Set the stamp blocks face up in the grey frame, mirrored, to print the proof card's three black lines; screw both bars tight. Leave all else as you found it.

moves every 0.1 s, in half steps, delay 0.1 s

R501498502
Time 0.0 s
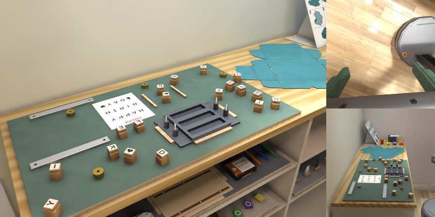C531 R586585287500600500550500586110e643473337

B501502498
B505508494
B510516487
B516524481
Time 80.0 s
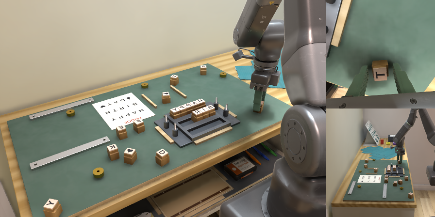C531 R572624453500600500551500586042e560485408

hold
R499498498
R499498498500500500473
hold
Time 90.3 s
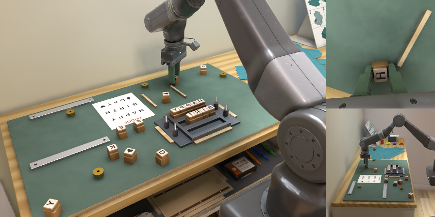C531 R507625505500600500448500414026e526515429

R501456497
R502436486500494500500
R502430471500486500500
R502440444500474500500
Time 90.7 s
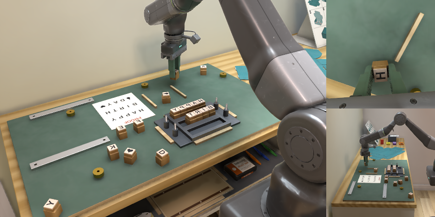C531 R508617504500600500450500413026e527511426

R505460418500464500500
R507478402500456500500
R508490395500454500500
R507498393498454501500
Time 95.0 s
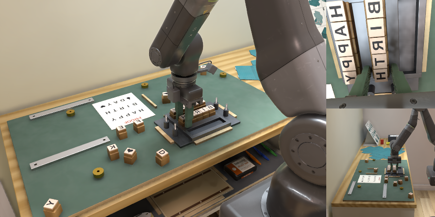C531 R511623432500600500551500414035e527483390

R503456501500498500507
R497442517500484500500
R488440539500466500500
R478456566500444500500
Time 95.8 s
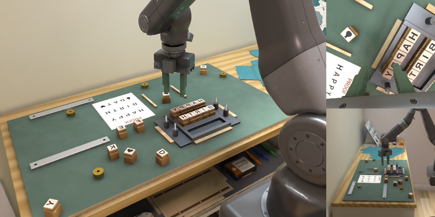C531 R505609454500600500593500462042e530483393

R472512586500424500500
R481520562503446501500
R488524536503472501500
R495514513501488502500
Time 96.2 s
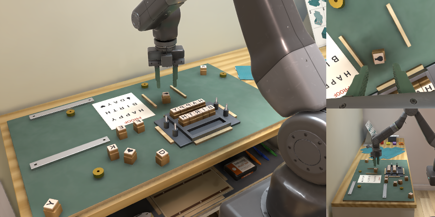C531 R500612470500600500600500507042e525492405

R499504503
hold
hold
R501512497
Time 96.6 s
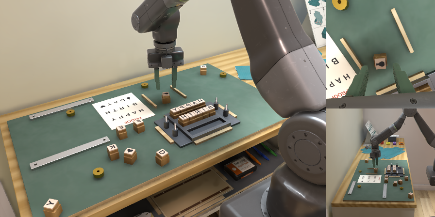C531 R499614472499600500599501512042e524494407

R499524498
R500534500
R502536499
R501532497
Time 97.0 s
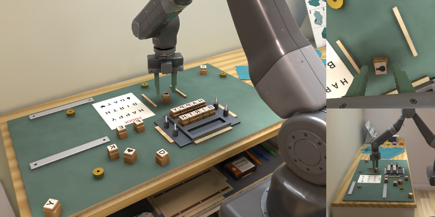C531 R499620472499600500599501512042e523496409

R501522497502500499460
R501512497502500499460
R502506499500500500460
hold
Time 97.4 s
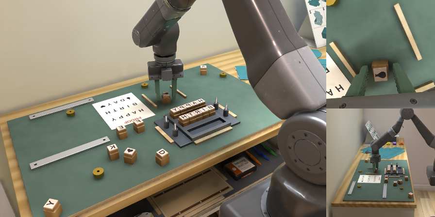C531 R499624472500600500599500512042e521499411

hold
R499498498500500500473
hold
hold
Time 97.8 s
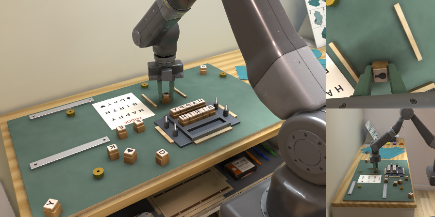C531 R499625472500600500599500512026e521499411

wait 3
R502480499
R504460498
R507442492500508500500
R515436484500518500500
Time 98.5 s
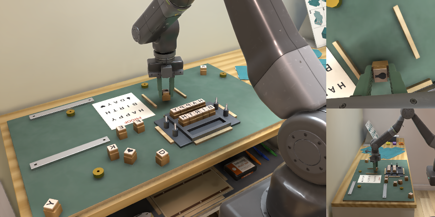C531 R499621472500600500599500512026e522497410

R534442469500532500500
R550456452500546500500
R562472440500556500500
R569488434500558500500
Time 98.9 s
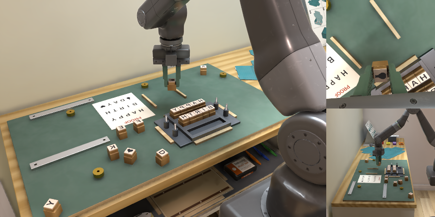C531 R505609465500600500599500489026e529488401

R571496431500560500500
R571498431499560498500
R573500430497560499500
R571502431498558501500
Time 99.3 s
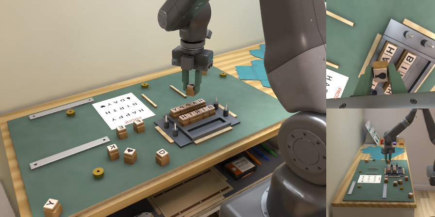C531 R520607451500600501584500446026e538480391

R567508435500554500500
R559514443500546500500
R541520461500530500500
R523522478499514498500
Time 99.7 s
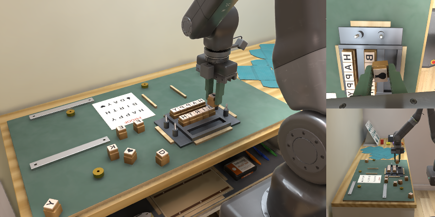C531 R535609437499600500556501417026e545475384

R509514491
R503504496
hold
hold
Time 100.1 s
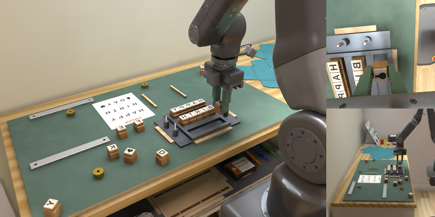C531 R538612434500600500551500414026e545475385

R499514498
R499530498
R499532498
R499526498
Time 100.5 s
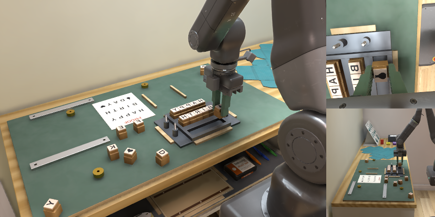C531 R538617434500600500551500414026e543477388

R501522497
R502518499
R503512501
R503510501
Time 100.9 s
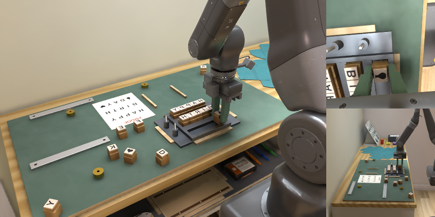C531 R538621434500600500551500414026e541479392

R504508500
R504506500
hold
hold
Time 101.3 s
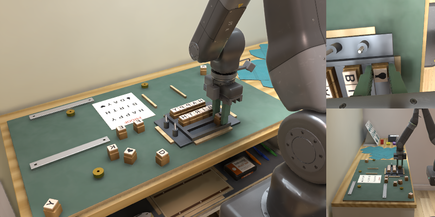C531 R538623434500600500551500414026e540481394

R502500499502500499510
R502500499502500499509
R502500499500500500500
hold
hold
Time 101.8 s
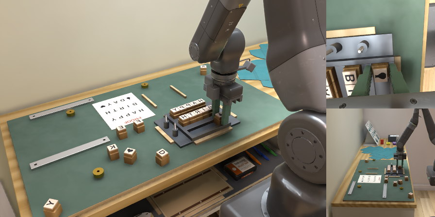C531 R538623434500600500551500414035e540481394

hold
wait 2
R499478498
R498458496500498500507
R489444485500488500500
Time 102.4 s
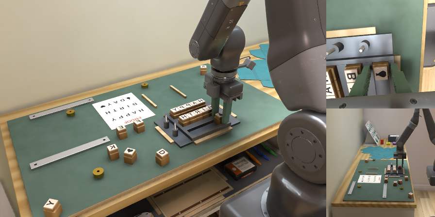C531 R538620434500600500551500414035e541480393

R475440474500474500500
R455456457500450500500
R440476442500428500500
R432490437500418500500
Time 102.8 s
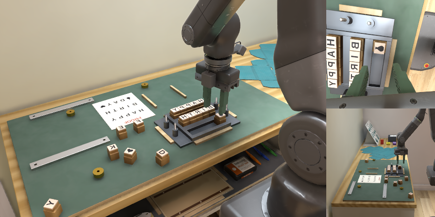C531 R531610427500600500573500432042e544474380

R432496437498416501500
R432500437498416501500
R432500435498416501500
R432502435500416500500
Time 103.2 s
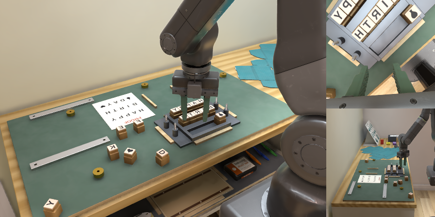C531 R515609414500600500599500489042e540472371

R432504435500416500500
R435508438498420501500
R440514442498428501500
R454520458499450503500
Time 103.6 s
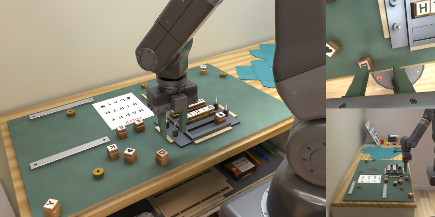C531 R501610400501600500588499548042e535473365

R472524473499476503500
R490516489498492501500
R499506498
hold
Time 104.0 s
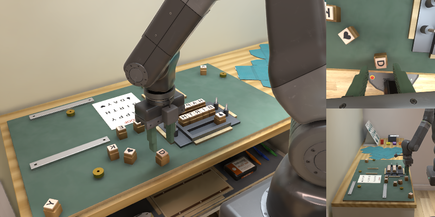C531 R495614395500600500578500563042e528475364

hold
hold
hold
R500512500
R500526500500498500500
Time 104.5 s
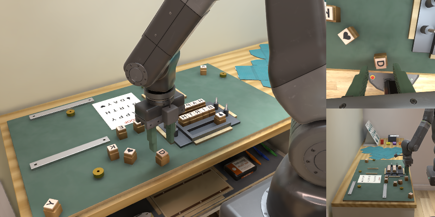C531 R495614395500600500578500563042e528475364

R501534502500496500500
R503536501
R502532499
R502524499500500500460
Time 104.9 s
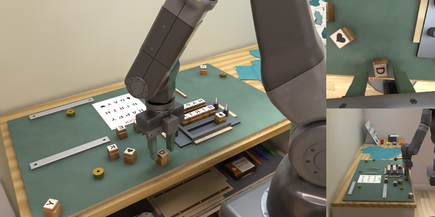C531 R495622395500600500577500564042e521478367

R502514499500500500460
R503506501501500502460
R502502499501500502464
R502500499
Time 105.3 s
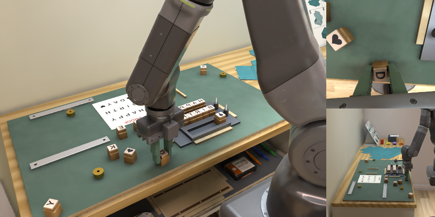C531 R495625395500600500577500564026e517480368

hold
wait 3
R502480499
R503460501500502500500
R510440506500516500500
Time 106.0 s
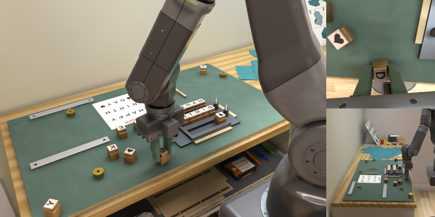C531 R495623395500600500577500564026e519479368

R518432516500534500500
R533440533500556500500
R549458548500572500500
R560478556499580498500
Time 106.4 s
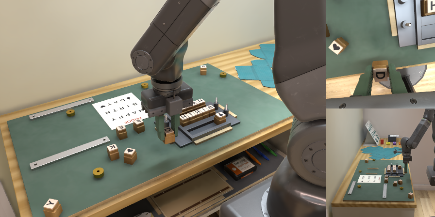C531 R501609400499600500593501536026e533473364

R563490559499582498500
R562498561502582499500
R561500559502582499500
R563502559502582499500
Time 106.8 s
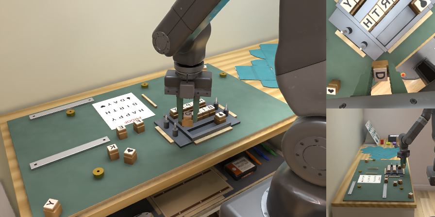C531 R514607413500600500597500475026e541472368

R563504559502582499500
R561508559500578500500
R557514555500572500500
R541520540501548497500
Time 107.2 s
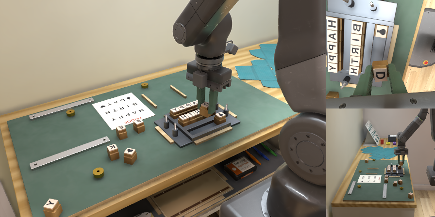C531 R528608426499600500565500424026e544473375

R525524524501524497500
R511516510
hold
hold
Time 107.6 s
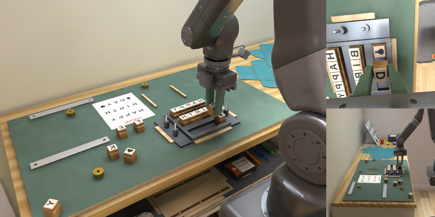C531 R533612431500600500551500414026e543475383

hold
R500514500
R498530501
R500532500
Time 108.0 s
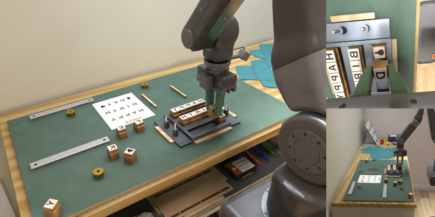C531 R532614431500600500551500414026e543476384

R499528498
R501522497
R501516497
R502512499
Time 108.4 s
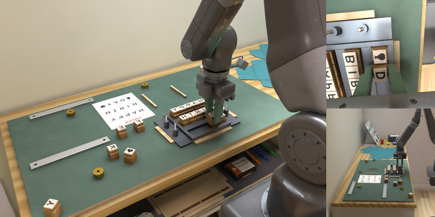C531 R532620431500600500551500414026e539479389

R504510500
R505508502
R503506501
hold
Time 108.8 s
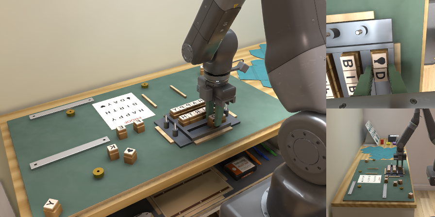C531 R533622431500600500551500414026e538480392

R502500499
hold
hold
R502500499500500500510
R502500499500500500509
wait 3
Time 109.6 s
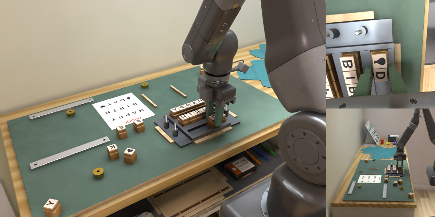C531 R533623431500600500551500414032e538480392

hold
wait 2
R499478498
R501456502500500500507
R501442517500492500500
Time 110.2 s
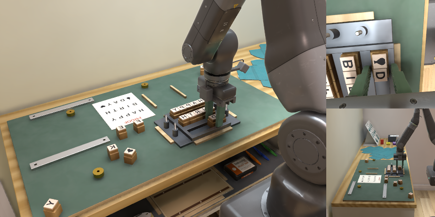C531 R533622431500600500551500414035e539479391

R503442539500480500500
R503458567500456500500
R504478589500432500500
R502494598500420500500
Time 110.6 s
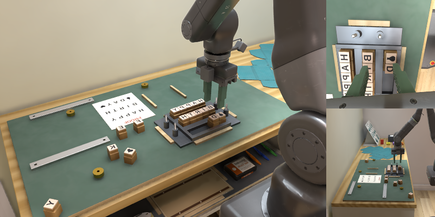C531 R533610439500600500565500424042e544476386

R502498598500416500500
R504500598502414499500
R504500598503414501500
R504498598501416502500
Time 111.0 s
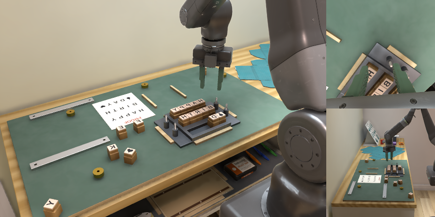C531 R534609461500600500597500477042e543482399

R504498598500416500500
R503500596502414499500
R503500596502414499500
R504498598502414499500
